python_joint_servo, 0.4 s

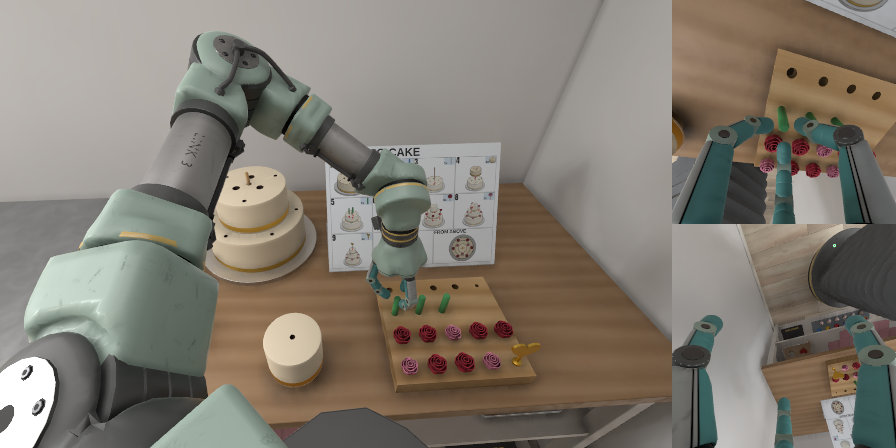R joints -17 130 28 110 -83 99 94, 385 -352 358, 0 0 -100, 0 100 0, 142, tips 0 -82 147, 71 41 147, -71 41 147. L joints -66 138 44 114 -100 60 47, 459 228 99, 5 -9 -99, 100 1 5, 28, tips 0 22 146, 19 -11 146, -19 -11 146. Torso joints 362. Base. Head 42 40. Camera 88 56 606, 57 51 -64, 67 -74 0
right.servo_j([-0.295, 2.267, 0.496, 1.928, -1.443, 1.730, 1.634])
right.gripper.move(0.142)
right.move_thumb(0.000, -0.082, 0.147)
right.move_index(0.071, 0.041, 0.147)
right.move_middle(-0.071, 0.041, 0.147)
left.servo_j([-1.146, 2.409, 0.776, 1.989, -1.750, 1.045, 0.826])
left.gripper.move(0.028)
left.move_thumb(0.000, 0.022, 0.146)
left.move_index(0.019, -0.011, 0.146)
left.move_middle(-0.019, -0.011, 0.146)
torso.move(0.362)
base.move(0.000, 0.000, 0.000)
head.move(0.732, 0.697)

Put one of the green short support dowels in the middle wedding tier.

right.servo_j([-0.294, 2.267, 0.496, 1.928, -1.443, 1.731, 1.634])
left.servo_j([-1.153, 2.445, 0.707, 1.980, -1.741, 0.949, 0.872])
left.gripper.move(0.015)
left.move_thumb(0.000, 0.016, 0.146)
left.move_index(0.014, -0.008, 0.146)
left.move_middle(-0.013, -0.008, 0.147)
head.move(0.729, 0.698)
